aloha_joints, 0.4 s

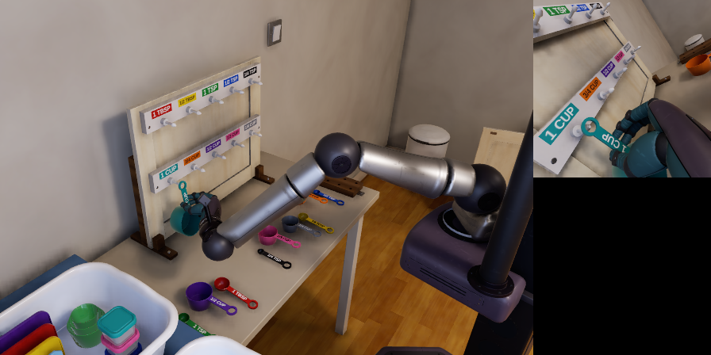R joints -48 74 4 56 85 -77 31, 672 390 166, 96 17 -21, 18 -98 3, 12, tips 15 32 124, 24 59 125, 6 59 125, -10 43 56, -22 42 51. Torso joints 650. Base. Camera -231 987 904, 60 -60 -52, -70 -71 1
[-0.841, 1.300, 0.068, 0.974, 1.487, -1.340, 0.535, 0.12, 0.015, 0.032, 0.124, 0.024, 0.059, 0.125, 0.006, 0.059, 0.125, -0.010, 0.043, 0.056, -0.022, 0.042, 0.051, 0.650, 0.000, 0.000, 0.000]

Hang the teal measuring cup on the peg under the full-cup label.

[-0.821, 1.349, 0.066, 0.873, 1.478, -1.313, 0.481, 0.00, 0.017, 0.051, 0.118, 0.023, 0.051, 0.122, 0.005, 0.050, 0.121, -0.011, 0.043, 0.055, -0.021, 0.041, 0.052, 0.650, 0.000, 0.000, 0.000]
